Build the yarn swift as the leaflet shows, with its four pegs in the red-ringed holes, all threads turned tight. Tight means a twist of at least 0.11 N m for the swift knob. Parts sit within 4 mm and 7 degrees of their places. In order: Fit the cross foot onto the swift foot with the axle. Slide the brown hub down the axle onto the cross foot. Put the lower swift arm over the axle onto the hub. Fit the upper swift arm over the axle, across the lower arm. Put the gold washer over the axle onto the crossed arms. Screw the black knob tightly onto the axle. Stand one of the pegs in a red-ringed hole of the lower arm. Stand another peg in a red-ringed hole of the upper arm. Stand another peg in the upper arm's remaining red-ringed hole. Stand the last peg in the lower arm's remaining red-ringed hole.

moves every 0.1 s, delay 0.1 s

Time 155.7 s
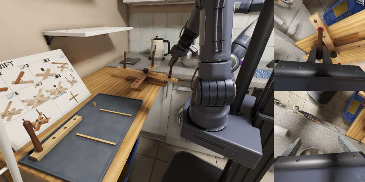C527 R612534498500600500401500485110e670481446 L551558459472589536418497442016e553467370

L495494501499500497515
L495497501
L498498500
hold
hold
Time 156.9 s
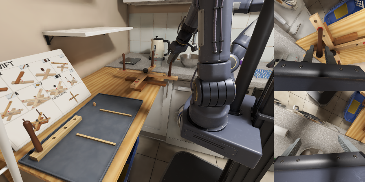C527 R612534498500600500401500485110e670481446 L551549457475590535418500442031e551467366

L504456480500500500503
L498451478500499500500
L492452477500498500500
L483454476500496500500
L476457474500495500500
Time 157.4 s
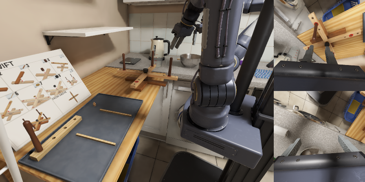C527 R612534498500600500401500485110e670481446 L548526446474590535420500440034e549467349

L469463473499494500500
L464467472499494500500
L461473471500494500500
L459479470500494500500
L457485468500494500500
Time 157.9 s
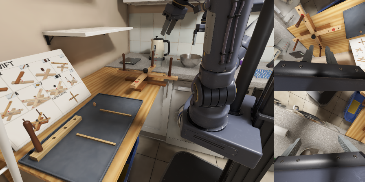C527 R612534498500600500401500485110e670481446 L528509430471590532427500432034e546469335

L456489467500494500500
L456493466500494501500
L457496466500494501500
L456500464500494500500
L457503463500494500500
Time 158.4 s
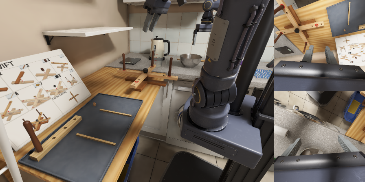C527 R612534498500600500401500485110e670481446 L504506412467590529435501424034e547473323

L459506463499495501500
L460507463499495501500
L460510463500494500500e503504489
L460512463500494500500e502504491
L461514462500494501500
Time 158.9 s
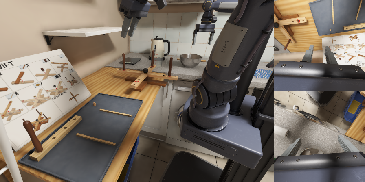C527 R611534498500600500401500485110e670481446 L480512389464590524444500417034e550476317

L463514462500494501500
L464516462500494500500
L464518462500494500500
L465519463500494500500
L466520462500494501500
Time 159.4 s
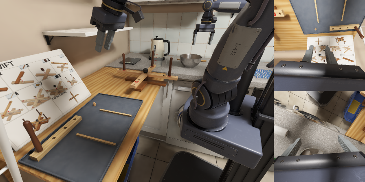C527 R611534498500600500401500485110e670481446 L462520370462590521453501412034e551475318

L466521462500494501500
L467522463500494500500
L467523463500495500500
L468524463499495500500
L468525462499495501500
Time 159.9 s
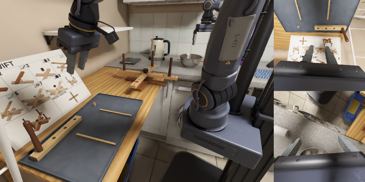C527 R611534498500600500401500485110e670481446 L444533349460590517462501408034e545470334

L467526463500496501500
L468527465
L468528466
L469530468
L472530472
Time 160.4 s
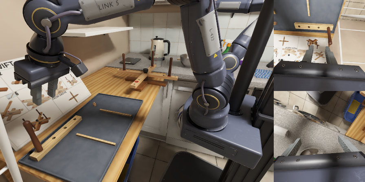C527 R611534498500600500401500485110e670481446 L427548330460590515465500406034e521477348

L479524482
L486517491
L494509498
L499502500
hold
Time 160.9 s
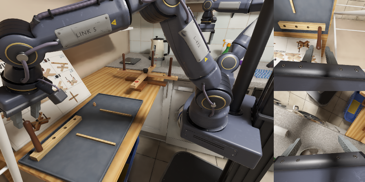C527 R611534498500600500401500485110e670481446 L420557324459590515465500406034e512483347

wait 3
L502499501
hold
hold
L501499500
hold
hold
L499503500
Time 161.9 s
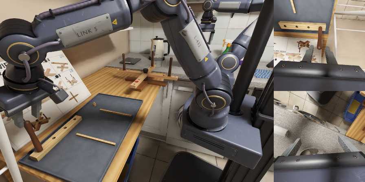C527 R611534498500600500401500485110e670481446 L420557324459590515465500406034e512483348

L497508501e493504505
L495513502
L493517504
L493517503
L493516503
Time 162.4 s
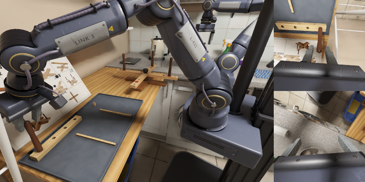C527 R611534498500600500401500485110e670480446 L417563326459590516465500406034e507487349

L496511501
L498506501500500500466
L499502501
L500501500
hold
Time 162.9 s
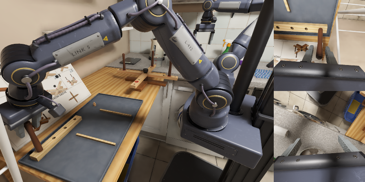C527 R611534498500600500401500485110e670480446 L415568326460590515465500406034e505489349

hold
hold
L501499500
hold
L501497500
L501489500
